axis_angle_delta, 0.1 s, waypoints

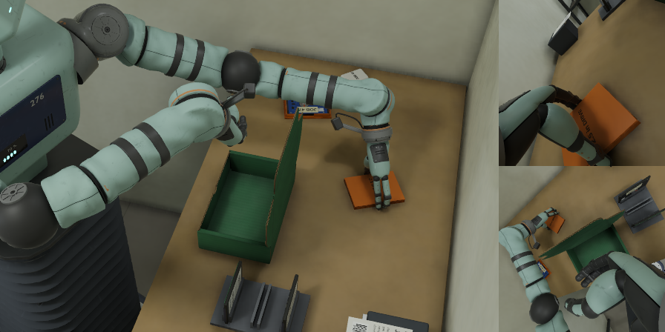R 411 232 327, -44 86 -25, 34 -9 -94, 30, tips 12 18 104, 17 61 105, 3 60 105. L 604 470 10, 4 1 -100, -73 68 -2, 81, tips 13 11 103, 18 -87 105, 3 -85 105. Base. Camera 958 -495 1211, -38 54 -75, 81 58 0

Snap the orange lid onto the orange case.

right position: 0.0 0.1 0.0; rotation: 0.08 -0.69 0.71 0.4; gripper: 3.0; thumb: 0.0 0.0 0.0; index: 0.0 0.0 0.0; middle: 0.0 0.0 0.0
left position: 0.0 0.0 0.0; rotation: 0.08 -0.07 -0.99 0.5; gripper: 6.9; thumb: 0.0 -0.6 0.2; index: 0.0 0.5 0.2; middle: 0.0 0.1 0.1
